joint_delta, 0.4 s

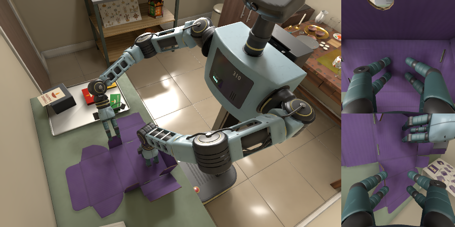R joints 53 43 -65 72 -72 64 105, 537 -150 897, 3 68 -73, 3 73 68, 39, tips 18 -29 130, 19 27 130, -19 27 130, -19 -29 130. L joints 90 0 -129 80 -81 51 164, 428 -12 817, 0 0 -100, 4 100 0, 28, tips 19 22 131, 19 -22 131, -19 -22 131, -19 23 131. Torso joints 750. Base. Camera 586 358 1723, -33 -49 -81, -88 48 7

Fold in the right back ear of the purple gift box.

R521414450480428460581510t500496501i500506500m500506500r500496501 L485493496482500496496509t500501500i500491503m500493502r500503501 T499 B500500500
